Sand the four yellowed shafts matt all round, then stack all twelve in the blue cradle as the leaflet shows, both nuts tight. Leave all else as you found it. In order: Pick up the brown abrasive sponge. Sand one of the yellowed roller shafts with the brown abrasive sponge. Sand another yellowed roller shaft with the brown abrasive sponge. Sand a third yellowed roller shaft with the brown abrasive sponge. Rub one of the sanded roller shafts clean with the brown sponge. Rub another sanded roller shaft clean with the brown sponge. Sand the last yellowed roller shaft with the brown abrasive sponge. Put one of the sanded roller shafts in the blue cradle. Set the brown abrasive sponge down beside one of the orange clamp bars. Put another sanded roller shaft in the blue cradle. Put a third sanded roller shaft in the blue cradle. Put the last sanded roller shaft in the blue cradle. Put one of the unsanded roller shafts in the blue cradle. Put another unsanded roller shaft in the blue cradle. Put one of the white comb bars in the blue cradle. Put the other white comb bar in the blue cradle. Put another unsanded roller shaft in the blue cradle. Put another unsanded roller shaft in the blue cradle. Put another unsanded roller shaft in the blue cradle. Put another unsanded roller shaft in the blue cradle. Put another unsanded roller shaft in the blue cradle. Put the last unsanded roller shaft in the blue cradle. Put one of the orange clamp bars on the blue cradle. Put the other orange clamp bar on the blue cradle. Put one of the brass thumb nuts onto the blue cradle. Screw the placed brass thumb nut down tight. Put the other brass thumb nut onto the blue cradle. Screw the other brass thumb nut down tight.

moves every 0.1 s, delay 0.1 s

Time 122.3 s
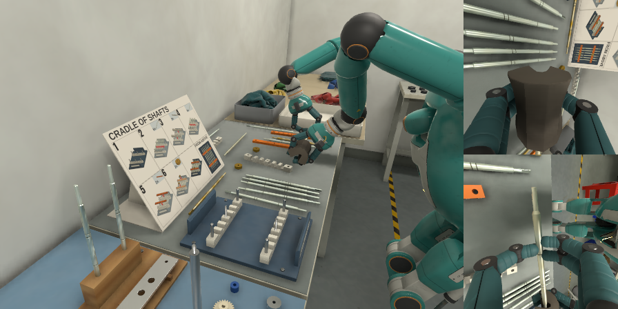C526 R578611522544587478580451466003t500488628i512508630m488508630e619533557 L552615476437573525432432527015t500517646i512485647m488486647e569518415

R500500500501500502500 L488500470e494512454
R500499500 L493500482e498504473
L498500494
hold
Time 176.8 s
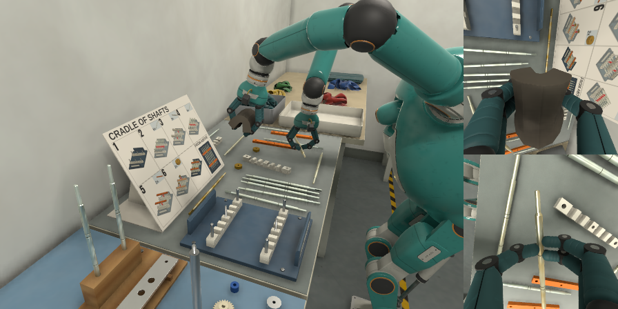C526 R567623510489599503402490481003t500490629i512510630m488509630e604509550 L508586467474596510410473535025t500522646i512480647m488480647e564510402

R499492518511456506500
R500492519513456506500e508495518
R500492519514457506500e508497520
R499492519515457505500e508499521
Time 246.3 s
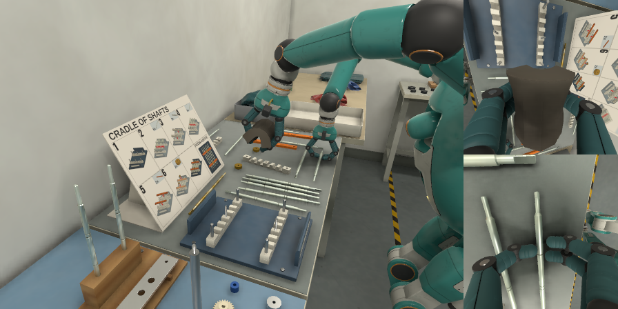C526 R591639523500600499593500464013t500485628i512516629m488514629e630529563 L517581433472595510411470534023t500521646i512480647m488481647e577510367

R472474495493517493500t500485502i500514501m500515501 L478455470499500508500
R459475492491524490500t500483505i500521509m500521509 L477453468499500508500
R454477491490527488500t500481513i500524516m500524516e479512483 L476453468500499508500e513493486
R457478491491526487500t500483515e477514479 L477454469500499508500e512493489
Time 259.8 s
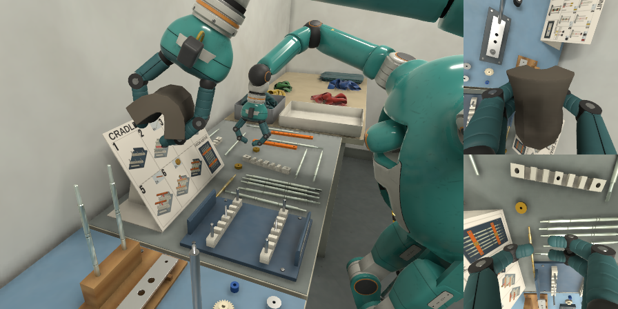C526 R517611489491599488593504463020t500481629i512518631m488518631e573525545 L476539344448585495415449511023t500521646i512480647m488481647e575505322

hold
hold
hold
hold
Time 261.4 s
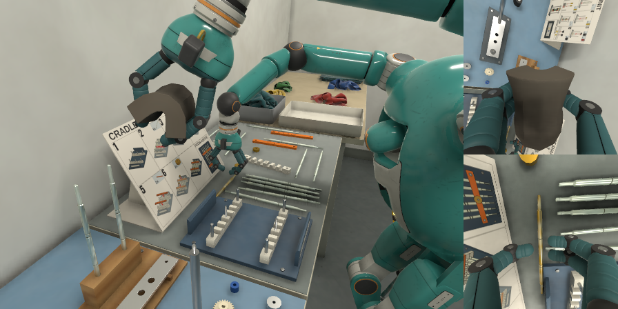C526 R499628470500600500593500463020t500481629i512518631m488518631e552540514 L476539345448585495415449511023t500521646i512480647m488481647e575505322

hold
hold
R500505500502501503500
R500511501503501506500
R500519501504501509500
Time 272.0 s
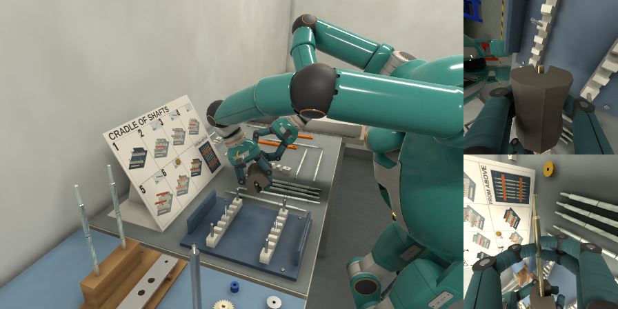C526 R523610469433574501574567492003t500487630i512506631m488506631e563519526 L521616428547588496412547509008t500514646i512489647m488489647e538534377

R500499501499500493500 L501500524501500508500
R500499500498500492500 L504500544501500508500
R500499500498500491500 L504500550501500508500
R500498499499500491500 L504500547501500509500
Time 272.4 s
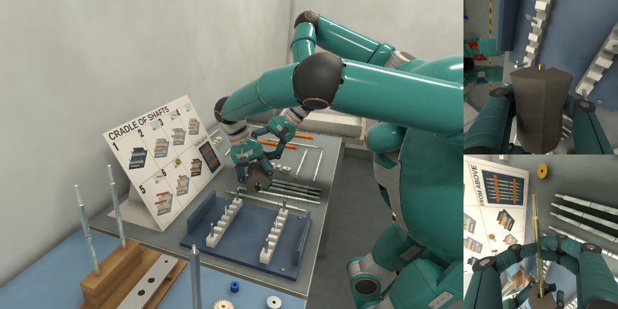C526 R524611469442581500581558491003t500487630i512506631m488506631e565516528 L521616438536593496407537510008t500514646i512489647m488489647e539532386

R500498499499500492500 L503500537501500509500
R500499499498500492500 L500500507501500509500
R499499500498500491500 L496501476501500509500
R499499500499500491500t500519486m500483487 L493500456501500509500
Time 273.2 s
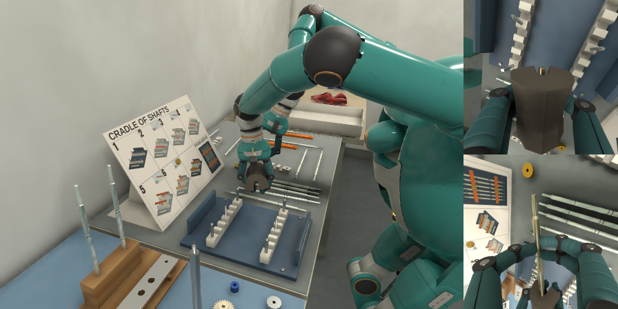C526 R524610469465594498593535491003t500487630i512506631m488506631e567512528 L518617428511599499401511510008t500514646i512489647m488489647e543518372

R499499500499501491500 L501500524500500508500
R499499500499500492500 L503499544500500509500
R500501501498500491500 L505501550501500509500
R499499500498500492500 L504499548501500509500
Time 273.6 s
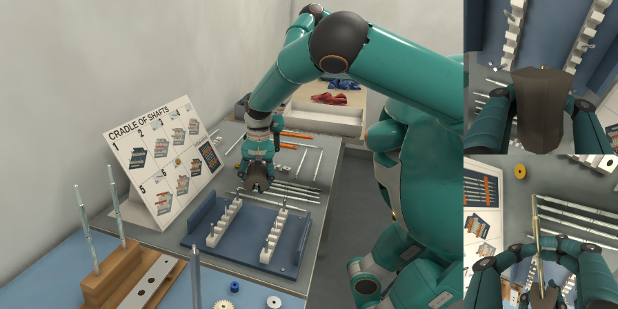C526 R524611469478597497597522490003t500487630i512506631m488507631e566513527 L519617439498600500401498510008t500514646i512489647m488489647e544516384

R499499499498500492500 L503500540501500508500
L503500524501500505500
hold
hold
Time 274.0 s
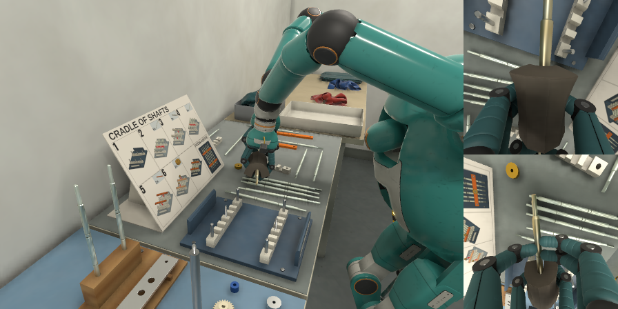C526 R524610469487599495599512490003t500487630i512506631m488507631e565515528 L519617452489599501401489510008t500515646i512489647m488489647e546516394

hold
R499499500500501496500 L497500484500500504500
R499499500499501493500e497502497 L495500467501500508500
R499500500499501491500 L493500454501500509500
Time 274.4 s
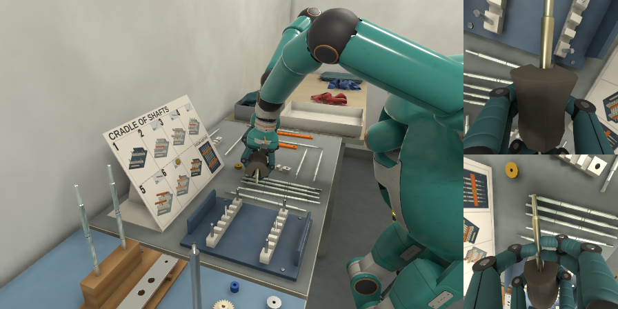C526 R524610469491599495599509490003t500487630i512506631m488507631e565515527 L518616448484599502402484510008t500515646i512489647m488489647e547511390

R500500501499500491500 L494500449501500509500e503484464
R500499501499500491500i500486491m500483486 L494499453501500509500e500492459
R499499501499501492500 L495500464501500508500e498500461
R499500501499501492500 L498500494500500508500e496506486
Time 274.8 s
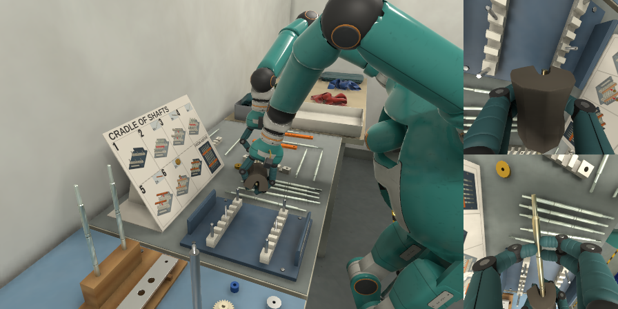C526 R525610469503600494599497490003t500487630i512506631m488507631e563518526 L516616430473596503404472510008t500515646i512489647m488489647e548507378

R500501501498500491500 L502500524500500509500
R499499501498500491500 L503498545501500510500
R500500501499501491500 L504499551501500509500
R499499499499501492500 L504499548501500509500e504506546
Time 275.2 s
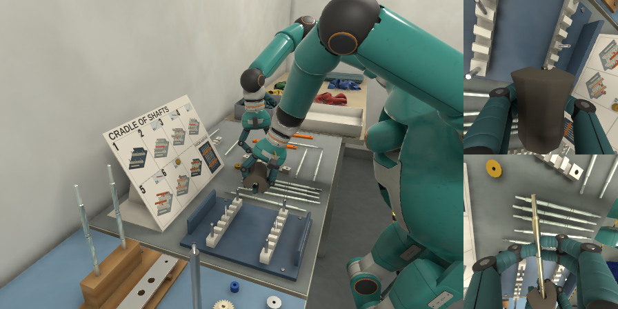C526 R525610469518598492598482491003t500487630i512506631m488507631e560523524 L516616439459591504409459509008t500515646i512489647m488489647e547510386

R499499498498501492500 L504499538501500509500e507504540
R500500499498501492500 L501499509501500509500e504499515
R499499499499500492500 L497499478501500509500e500494490
R498499499499500492500 L494498456501500509500e498492474
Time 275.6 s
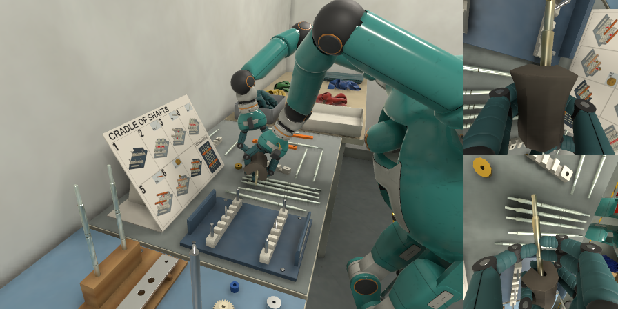C526 R525610469530595490595469490003t500487630i512506631m488507631e558527522 L516615448448585505415447509009t500515646i512489647m488489647e549510393

R500501499499501491500 L494500449501500508500e492500460
R500501501499501491500 L494500454501500508500e489509454
R499498501499501492500 L495498465501500509500e490513459
R500501501499500492500e494510491 L499501493501500508500e490519485
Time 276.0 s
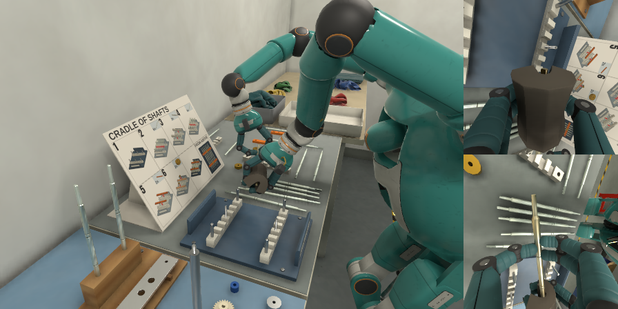C526 R525609468540591490591459491003t500487630i512506631m488507631e556530519 L513615430438579507422438508009t500515646i512489647m488489647e546511380

R499499500499500493500 L501498524501500508500
R499498500499501493500 L503497544500500509500
R501502501499501492500 L506501551500500508500e501513551
R499499500498500492500 L505499548501500508500e505511548
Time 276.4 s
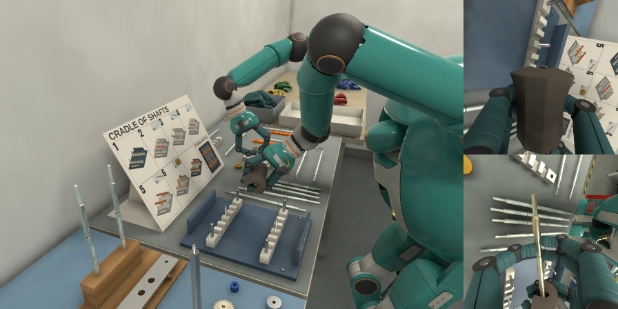C526 R525610469552585489584447491003t500487630i512506631m488507631e553536515 L514614439428569507431428507009t500515646i512489647m488489647e544519389

R500499498498500493500 L504499538501500507500e506510538
R500500498499501498500 L502501510
R500499499500500502500 L498500482500500498500
R500498500500500504500 L496500462499500496500e495491467
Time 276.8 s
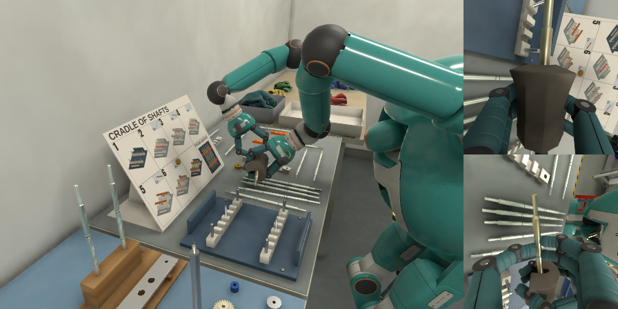C526 R525610469558580488580441492003t500487630i512506631m488507631e552538512 L515614451423564508436423506009t500515646i512489647m488489647e545522397

R500499500501500504500 L496501454499500496500e496489460
R499500501501501505500 L496501452500500496500e498490456
R499499501500501505500 L495500450500500496500
R500501501500500504500 L496502450500500495500e501501443
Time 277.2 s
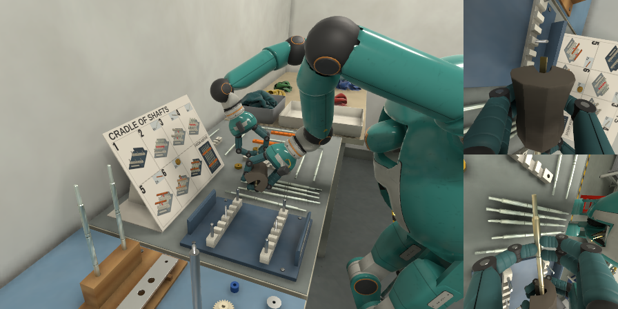C526 R525609469552585489584447491003t500487630i512506631m488507631e553535515 L513614430428569507432427507009t500515646i512489647m488489647e544517375

R500499500500500504500 L496501454500500495500e503508437
R500499499500500504500 L496500460499500496500e506510442
R501500500499501504500 L497500468499500497500e508509455
L498498483500500498500
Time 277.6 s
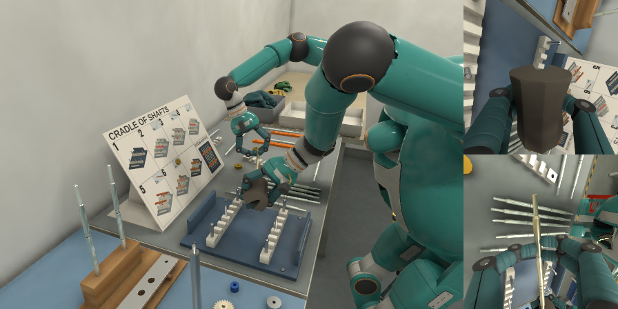C526 R525610468547588490587452491003t500487630i512506631m488506631e555533518 L511615410433574507427432508008t500514646i512489647m488489647e546520351

hold
R500500500
hold
hold
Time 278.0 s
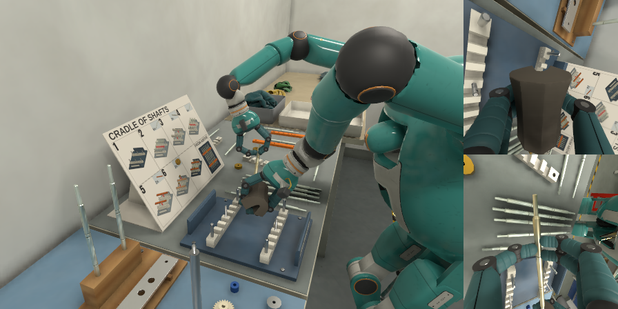C526 R525610469546588488588453491003t500487630i512506631m488506631e555532518 L511615408434575507426433507008t500514646i512489647m488489647e547520349

L500500500
R501499500501500500500 L500499499i500501499
R507500502503505500500m500483485 L499492498t500504500i500495500m500494500
R515500503506512499500e507488509 L498481496t500516501i500483501m500482501
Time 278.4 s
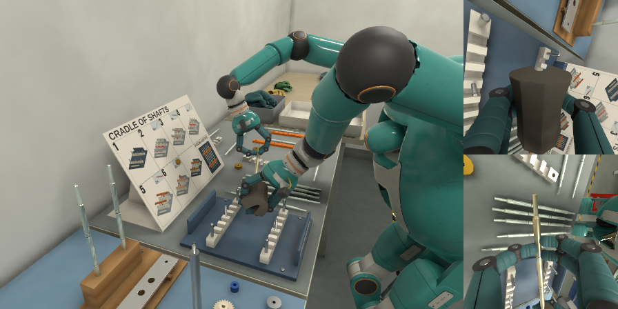C526 R526610469546588489588453489003t500487630i512506631m488506631e555532518 L511614407434575507426433507008t500514646i512489647m488489647e547520349

R528499507511523498500e512479515 L496464493t500523500i500476500m500475500
R540499509515532498500e517473520 L494451490499500499500t500520499i500478499m500477499
R548500510517538498500e522471524 L493443488t500514498i500483498m500483498
R550499511518540497500e523476524 L493439488499500499500t500508498i500489498m500489498e534475471
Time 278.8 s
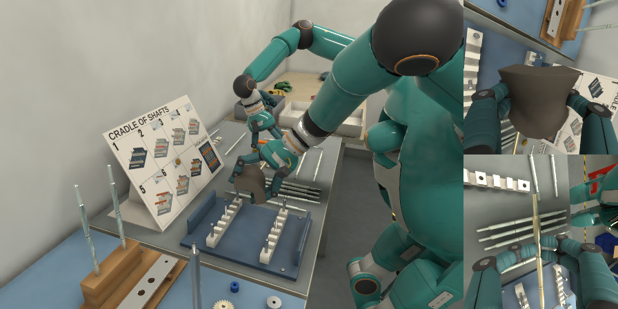C526 R542610473543590490571459442003t500487630i512506631m488506631e562521527 L508594403434575506425434508062t500541646i512461647m488462647e558506340

R548499512519541496500e522481523 L492439488e531485472
R544500512519541497500e521486522 L492440488499499498500t500494500i500505500m500505500e526493474
R536499514518542497500 L492439488t500479498i500517499m500517499
R528499516517542497500e520495521 L493439488499500499500t500467493i500528496m500528496e519497483
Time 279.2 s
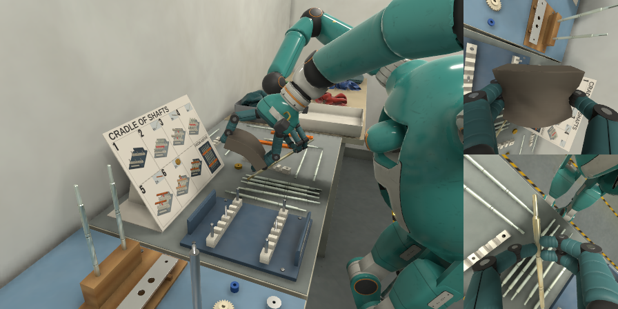C526 R561610479540591490520481404003t500487630i512506631m488506631e572514536 L505567398436576505424435508064t500541645i512459646m488460646e571501329

R519499518517542497500e518499521 L492439488499500499500t500465490i500529495m500529495e515497488
R512500520518542497500e517503520 L491442486t500475492i500523495m500522495e510500491
R506499520518542497500e516505519 L487453478498500498500t500489498i500513498m500512498e506503492
R505500521517542497500e517506519 L481468468497499497500t500500503i500505501m500504501e505505491
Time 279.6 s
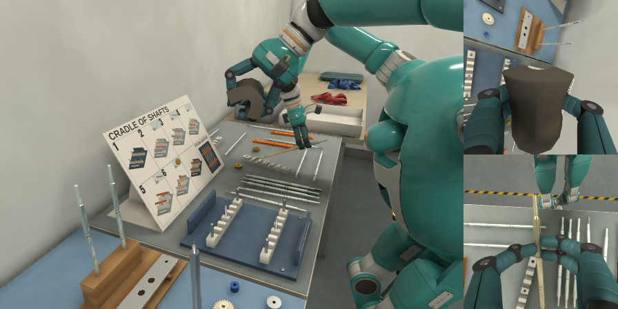C526 R567610487537592491459507409003t500487630i512506631m488507631e579515545 L501543391437578504423437509008t500510638i512485642m488486642e576502324

R504500521517542498500e518504517 L475483457497499497500t500505505i500499503m500499503e505507490
R505500521517542498500e518506518 L471495450497499496500t500505504i500498503m500498503e504510489
R505499520516542498500e519504516 L469499446497499496500t500504503e501510492
R504499520516542498500e520506516 L468499446497499496500i500500501m500500501e498508495
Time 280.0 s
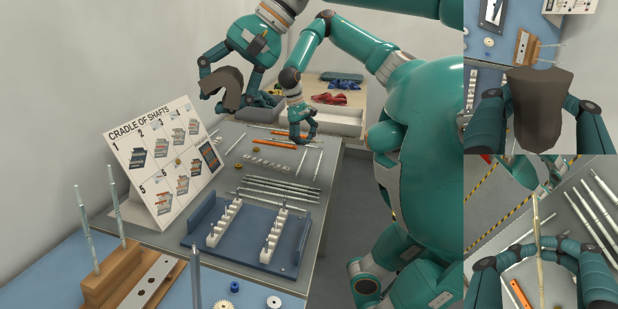C526 R569610496534594491415527455003t500487630i512506631m488507631e588517553 L490538370442582500419443510018t500518644i512482645m488483645e577505320

R504499521516542498500 L469500446497499496500t500501501i500500501m500500501e494507499
R504499521515543498500e521506515 L471500449497499496500e493505502
R504501521515543498500 L478501461497499497500
R501502522515543498500 L485500475498499499500t500499500i500501500m500501500
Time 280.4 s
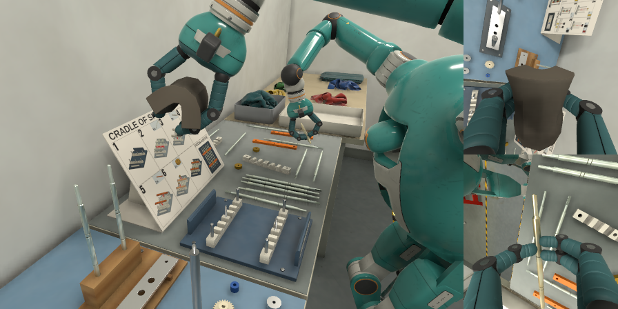C526 R570610505531595492408532521003t500487630i512506631m488507631e596520559 L478538349448585497415448511023t500521645i512480647m488481646e574508320

R493503524514543499500e514507509 L493499488t500499500
R485505526514543499500 L498500496499500500500m500501500
R476508527514543499500 Lt500499500
R468511528514543499500
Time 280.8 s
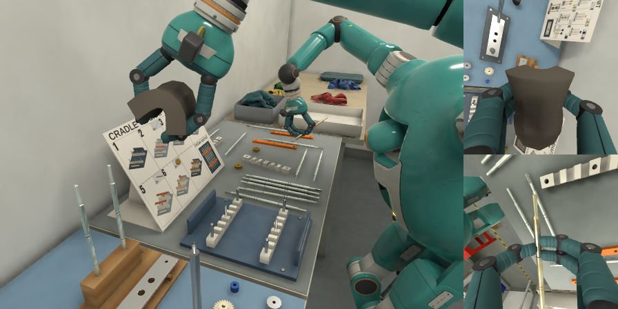C526 R565612515528596493436525572003t500487630i512506631m488507631e600522562 L476538345448585496415449512024t500522645i512480647m488481647e573508321

R462512530513543499500 Lm500501500
R460513531513543499500
R460513530512542500500
R463512527511539500500
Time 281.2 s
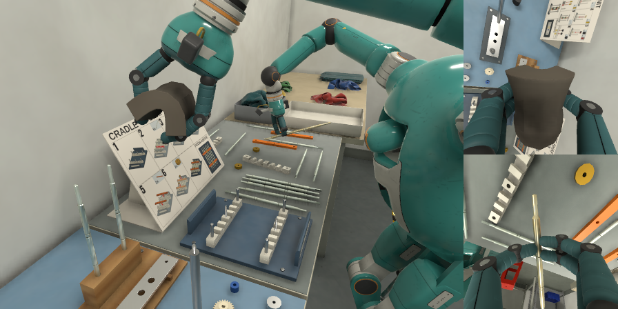C526 R546618529525597494502506600003t500487630i512506631m488507631e592525559 L476538345448585495415449512025t500522646i512480647m488480647e573508321

R472508520508529500500
R483505513505518500500
R492502506503508500500 Li500501500
hold
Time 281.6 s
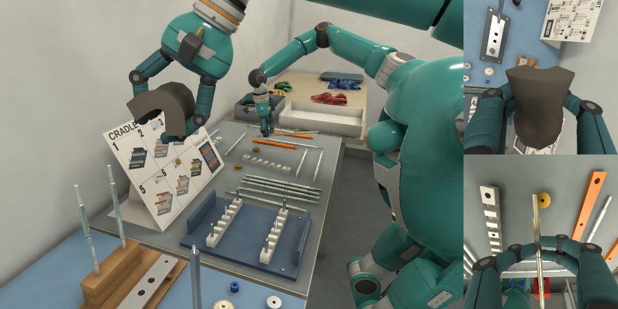C526 R538621535524597494532497595003t500487630i512506631m488506631e586527556 L476538345448585495415449512025t500522646i512480647m488480647e573508321

R500499500500500501500
hold
R500499500500500500500
hold
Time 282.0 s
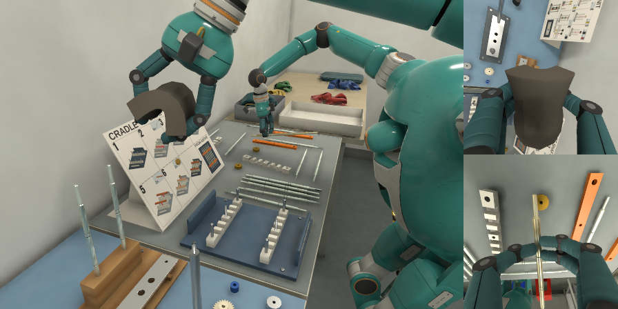C526 R538621535523597495533497595003t500487630i512506631m488506631e587527556 L476538345448585495415449512025t500522646i512480647m488480647e573508321

B500496505
B500489515
B501482525
B501475533
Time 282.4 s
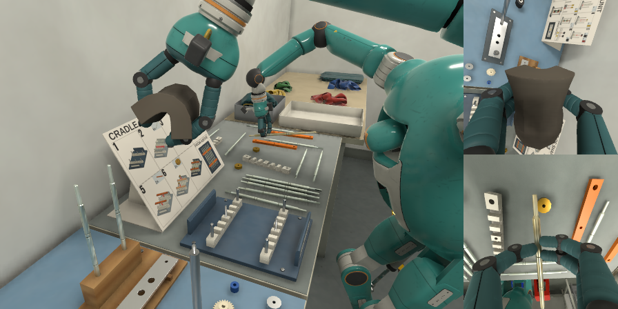C526 R534621534523597496529497596003t500487630i512506631m488506631e582527558 L480539342448585493414449508025t500522646i512480647m488480647e578508322

R500501501 B501470538
B502468542
B502468543
L499500500 B502470541
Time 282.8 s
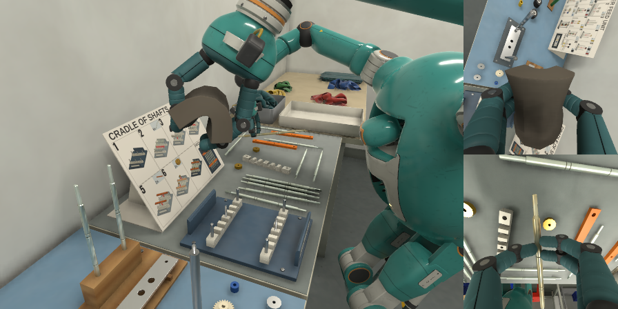C526 R522621534524597499517497599003t500487630i512506631m488506631e567527564 L493538338449585487414449498025t500522646i512480647m488480647e592508329

B501473536
B501478529
B501484521
B500492511
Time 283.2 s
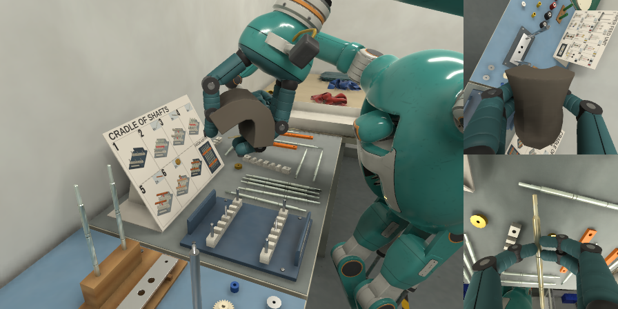C526 R514621533524597501508497600003t500487630i512506631m488506631e556527566 L502538335451585482415449490025t500522646i512480647m488480647e602508335

hold
hold
hold
hold
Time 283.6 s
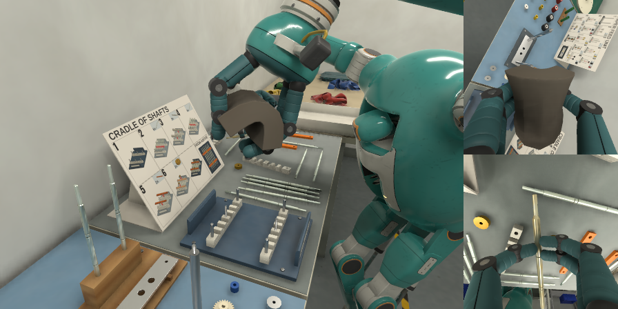C526 R513621533524597501507497600003t500487630i512506631m488506631e555527566 L503538334451585482415449489025t500522646i512480647m488480647e603508335

hold
hold
hold
R500500507500501501500
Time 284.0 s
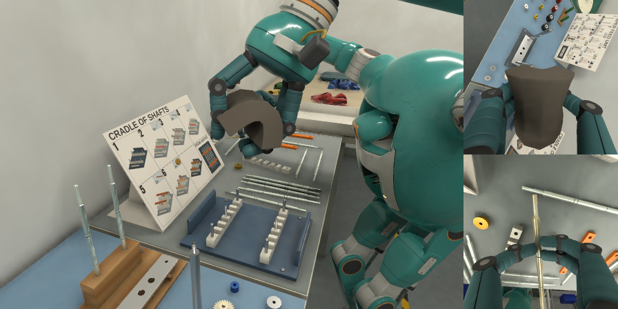C526 R513621533524597501507497600003t500487630i512506631m488506631e555527566 L503538334451585482415449489025t500522646i512480647m488480647e603508336

R499502517500502501500
R499504532501504503500
R498506544501505504500
R499507553501506505500
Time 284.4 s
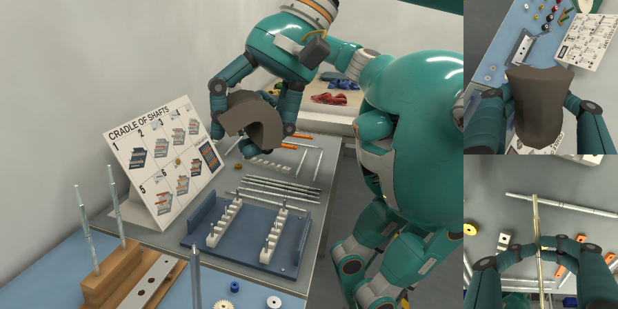C526 R512622543520598501512497599003t500487630i512506631m488506631e558527570 L502538334451585482415449489025t500522646i512480647m488480647e603508336

R498507557502507506500
R498507558502507506500
R498507558501507506500
R498507558501507506500
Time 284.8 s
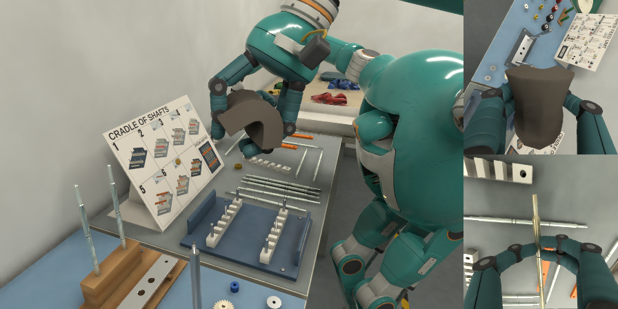C526 R511626570510599500523497597003t500487630i512506631m488506631e569531580 L503538334451585482415449489025t500522646i512480647m488480647e603508336

R498507558501507505500
R497506554501506505500
R497505549501506505500
R499503536501504504500
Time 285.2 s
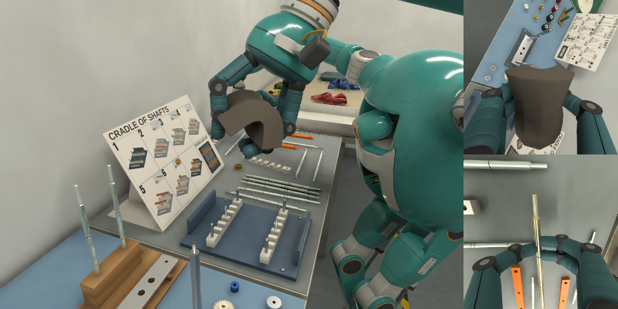C526 R509629591504600500532499595003t500487630i512506631m488506631e572534583 L503538334451585482415449489025t500522646i512480647m488480647e603508336

R499502523500503503500
R500501510
R500500503
hold
